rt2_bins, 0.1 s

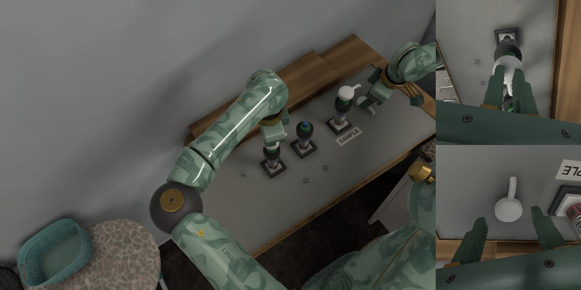R 470 -295 73, 29 11 -95, -34 94 0, 58. L 471 48 198, 1 0 -100, 94 -34 1, 12. Base. Camera 112 248 978, 48 -9 -87, -50 -84 -19

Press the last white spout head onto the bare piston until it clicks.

0 130 129 125 128 128 128 121 128 128 128 128 128 128 227 128 128 128
